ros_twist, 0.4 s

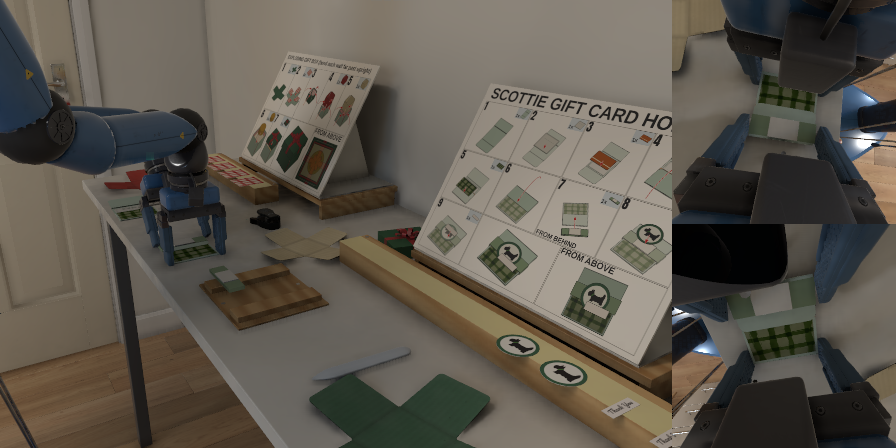R 482 19 12, 0 0 -100, 99 -13 0, 86. L 491 96 20, -8 -56 -82, -99 13 0, 88. Base. Camera 37 -956 452, 58 73 -35, 78 -62 -1

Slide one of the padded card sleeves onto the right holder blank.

right_twist: {linear: {x: 0.000, y: 0.000, z: 0.000}, angular: {x: 0.00, y: 0.00, z: 0.00}}
right_gripper: {position: 0.082}
left_twist: {linear: {x: -0.006, y: -0.051, z: -0.001}, angular: {x: 0.00, y: 0.00, z: 0.00}}
left_gripper: {position: 0.085}
cmd_vel: {linear: {x: 0.000, y: 0.000}, angular: {z: 0.000}}
